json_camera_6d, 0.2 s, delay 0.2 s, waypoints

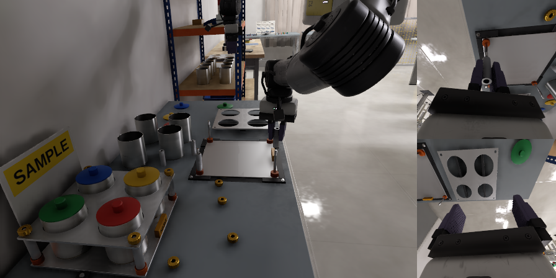R 102 -400 1188, 6 90 42, 0 -42 91, 94. L 197 -14 770, 5 91 42, -91 -13 38, 17. Base. Camera 471, -5 -90 -42
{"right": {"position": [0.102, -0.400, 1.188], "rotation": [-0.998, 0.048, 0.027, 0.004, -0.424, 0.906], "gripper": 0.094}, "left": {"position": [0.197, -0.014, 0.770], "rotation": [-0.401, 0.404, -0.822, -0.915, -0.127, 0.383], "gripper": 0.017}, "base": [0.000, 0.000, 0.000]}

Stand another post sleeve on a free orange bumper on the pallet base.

{"right": {"position": [0.101, -0.400, 1.188], "rotation": [-0.998, 0.048, 0.026, 0.004, -0.423, 0.906], "gripper": 0.094}, "left": {"position": [0.198, 0.000, 0.776], "rotation": [-0.405, 0.409, -0.818, -0.913, -0.131, 0.386], "gripper": 0.009}, "base": [0.000, 0.000, 0.000]}
